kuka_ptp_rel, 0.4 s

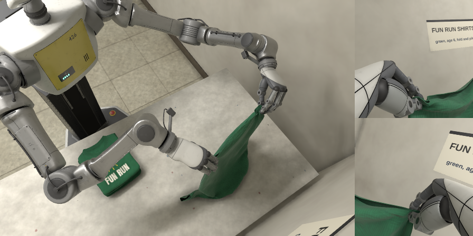R joints 61 29 -43 103 14 -75 71, 775 -27 393, 47 27 -84, 88 -5 48, 0, tips 20 56 129, 25 65 137, 5 58 134, -11 54 132. L joints 53 44 -11 77 92 -56 -5, 823 252 394, 20 -69 -69, -78 31 -54, 0, tips 17 -43 135, 26 -57 136, 5 -53 136, -12 -51 132. Torso joints 775. Base. Camera 817 -301 1165, -25 39 -89, 81 58 3

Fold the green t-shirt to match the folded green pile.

R: PTP_REL {A1 -4.52, A2 0.78, A3 -2.45, A4 5.95, A5 -2.18, A6 -0.30, A7 0.11}
L: PTP_REL {A1 -6.94, A2 1.87, A3 0.80, A4 7.90, A5 0.13, A6 0.17, A7 -1.11}
SET_torso({t1 -1.0})
